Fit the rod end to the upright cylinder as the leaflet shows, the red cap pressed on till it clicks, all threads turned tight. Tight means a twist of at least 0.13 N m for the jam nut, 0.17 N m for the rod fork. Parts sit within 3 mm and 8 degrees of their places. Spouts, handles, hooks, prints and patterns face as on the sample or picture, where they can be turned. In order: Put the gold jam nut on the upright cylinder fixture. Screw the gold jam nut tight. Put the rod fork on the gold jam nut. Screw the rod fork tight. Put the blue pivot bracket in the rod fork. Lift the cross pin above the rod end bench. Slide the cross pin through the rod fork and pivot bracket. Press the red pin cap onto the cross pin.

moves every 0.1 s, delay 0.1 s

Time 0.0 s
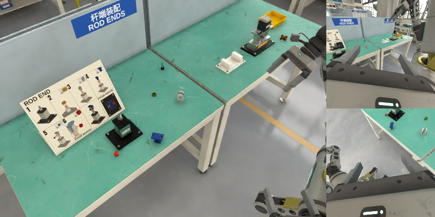C550 R602672426436573477482514597110e676689459 L586686327496507600598520503110e549742265

hold
R500498500 L500498500
R500492500e500492500 L500492500e500492500
R500484500e500483500 L500484500e500484501
R500477500e500477500 L500477500e500477499
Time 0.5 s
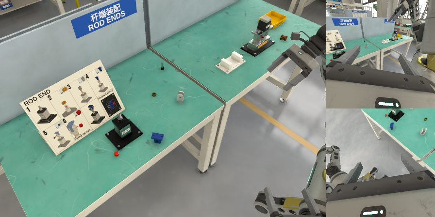C550 R602669426436573477481514597110e676688459 L586683327496507600598520503110e549741265

R500473500e498475498 L500473500e502473495
R500475500e498477499 L500475500e501475497
R500478500e499479500 L500478500e500478500
R500480500e500479500 L500479500e500480501
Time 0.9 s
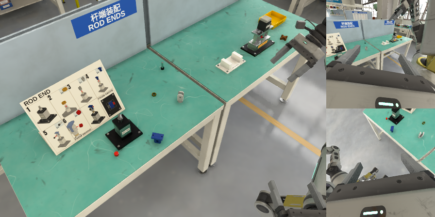C550 R602658426436573477481514597110e675678458 L586673327496507600598520503110e549730263

R500480500e501479500 L500480500e500480501
R500479500e501479500 L500480500e500480500
R500480500e501480500 L500481500e500481501
R500486500e502483502 L500485500e498485505
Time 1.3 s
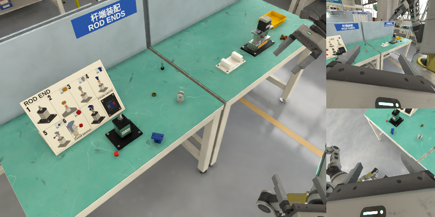C550 R602649426436573477482514597110e676669458 L586664327496507600598520503110e549721264

R500494500e502491502 Le499493506
hold
R500500500 L500500500
hold
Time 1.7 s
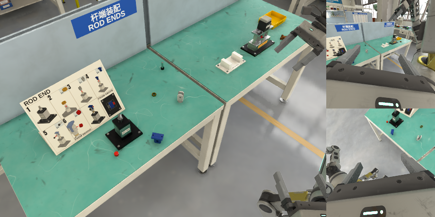C550 R602647426436573478482514597110e676664459 L586661327496507600598520503110e549717265

hold
hold
B503500503
B510500509
B519500515
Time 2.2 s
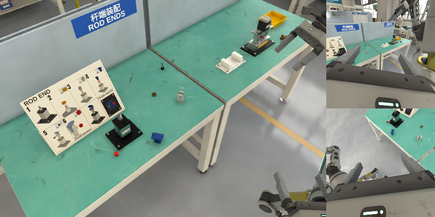C550 R602647426436573477481514597110e676664459 L586661327495507600598520503110e549717265

B527501522
B534501528
B540501535
R498500500 B547501540
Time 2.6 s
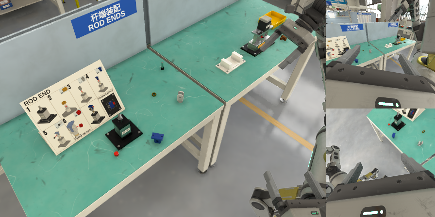C550 R588647428437573473475514596110e659664466 L578661329489507599598520509110e545717264

B553502545
B558503549
B562503553
L500500499 B566503556
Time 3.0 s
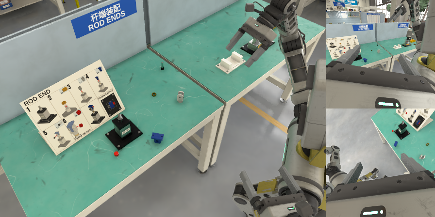C550 R558647430441573465463514592110e623664477 L561661330476507597595520522110e537717262

B569504559
B571504560
B572504561
B572504561
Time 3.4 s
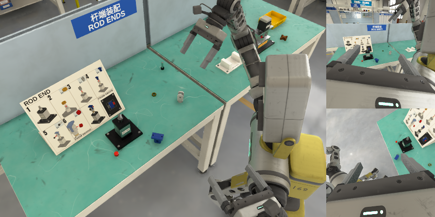C550 R518647427448573456447514584110e575664484 L539661329460507591590520538110e526717257

B571504561
B570504559
B567504557
B564504554
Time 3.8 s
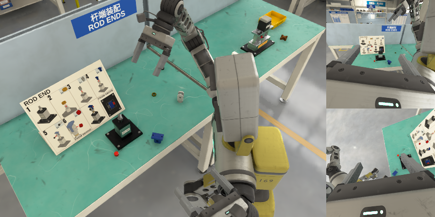C550 R477647416457573447433514573110e523664482 L516661323444507582582520554110e517717251

B560503551
B555502547
B549502542
B543502537
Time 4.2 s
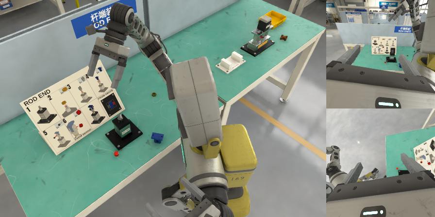C550 R445647401466573441423514562110e480664474 L497661315432507573572520566110e509717244

B536501531
B529500525
B521500518
R502499502 L500500501 B513500511
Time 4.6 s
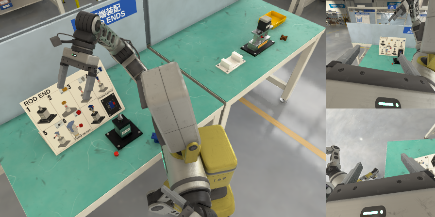C550 R426647389472573438417514554110e454664465 L486661309425507566566520573110e506717239

R502499501 B506500505
B501500497
B500500488
B500500478
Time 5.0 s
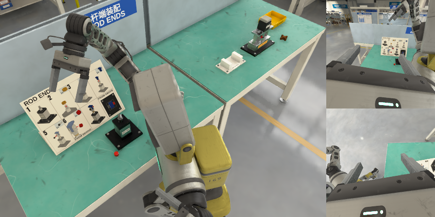C550 R422647387473573438416514553110e449664463 L484661308424507565565520574110e504717238

B500500469
B500500461
R500500501 B500500453
B500500445
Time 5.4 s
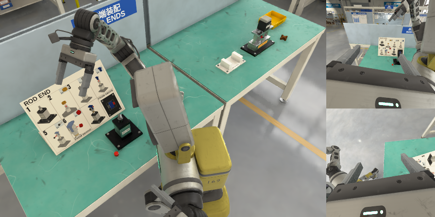C550 R425647395468573440421514560110e458664469 L479661311430507571571520568110e493717240

R500500501 B500500438
B501500432
B501500427
L499500501 B500500424
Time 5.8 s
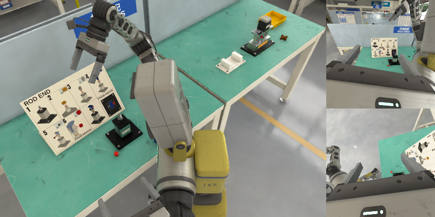C550 R432647412457573447433514573110e477664478 L470661319444507582582520554110e471717247

B499500421
R501500501 B500500418
B500500417
B500500418
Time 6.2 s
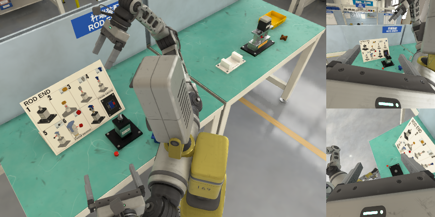C550 R445647432446573459452514587110e505664485 L460661333465507593592520533110e445717262

B500500420
B500500422
B500500425
B500500429
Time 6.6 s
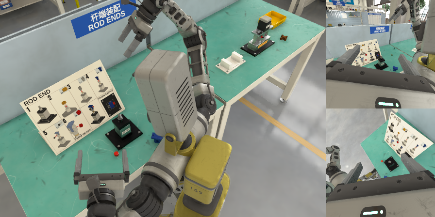C550 R463647448438573473474514596110e534664486 L454661348488507599597520510110e422717283

B500500435
R499500499 L500500499 B500500442
B500500449
B500500456
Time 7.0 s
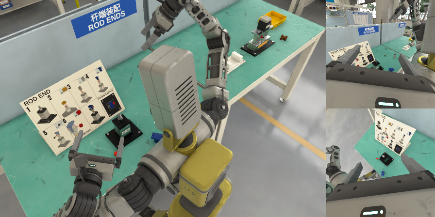C550 R481647457433573486494514599110e558664480 L452661362508507599598520491110e408717304

B500500465
B500500474
B500500483
R499500500 L500500499 B500500492
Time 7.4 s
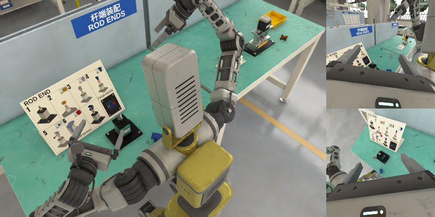C550 R491647461432573493505514599110e570664476 L452661369519507598596520480110e401717317

hold
hold
hold
hold
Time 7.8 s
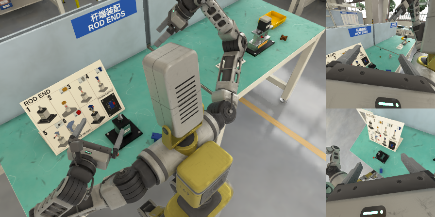C550 R492647462432573494506514599110e572664475 L452661370520507598596520479110e401717318

R499513505502496498460
R499528509504491496460
R499540514505488495460
R498545516506485494500
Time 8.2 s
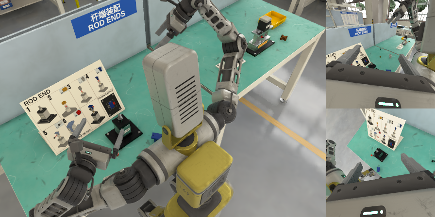C550 R492655464436576491498510599110e572667476 L452661370520507598596520479110e401717318

R498547517507484494500
R498548517507485493500
R498548518507485493466
R498548518507485493500e502516504
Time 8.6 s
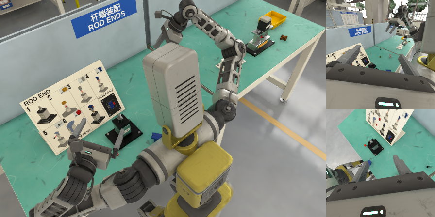C550 R491675471446583485476501597055e574677480 L452661370520507598596520479110e401717318

R497547518507485494500e501513503
R497547518507484494500
R496547519507484493500
R496547520507485493500
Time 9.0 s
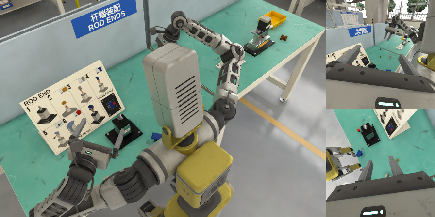C550 R490696479458589483454496588046e574684482 L452661370520507598596520479110e401717318

R495546520507485494500
R495546520507485494500
R495546520507484494500
R494546520507484493500
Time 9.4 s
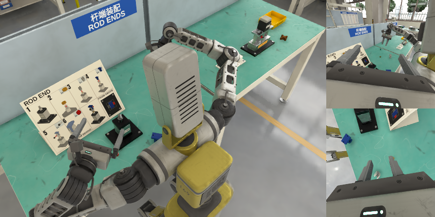C550 R488716488471594484434493575046e570690484 L452661370520507598596520479110e401717318

R494546521507485493500
R494546521507485494500e484508503
R494546522507485494500
R494545522508485494500
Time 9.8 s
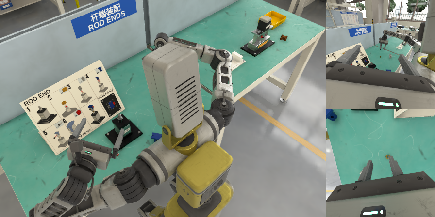C550 R485736497484598488418494557046e564695485 L452661370520507598596520479110e401717318

R494545521507485494500
R494544520507485494500
R495540517506486494500
R496533513505488495500
